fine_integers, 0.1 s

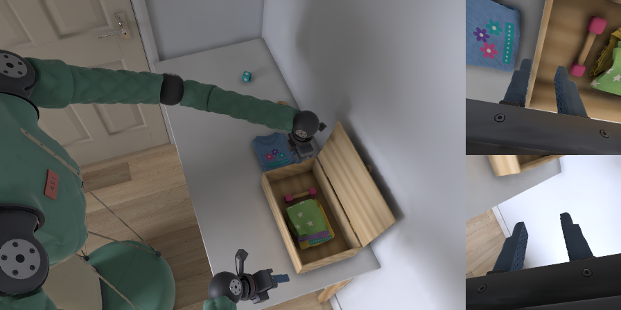R 642 -345 1027, 77 1 -64, 64 0 77, 40. L 877 69 949, 1 0 -100, 0 -100 0, 29. Base. Camera 451 -537 2155, 14 49 -86, 96 -29 -1
64231,-34514,102730,17022,17032,8033,4045,87719,6947,94938,-31410,-43,-85,2911,0,0,0

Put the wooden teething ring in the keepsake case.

64232,-34539,102725,17023,17026,8037,4045,87955,10502,95596,-31414,-61,-42,3311,-2,2,2
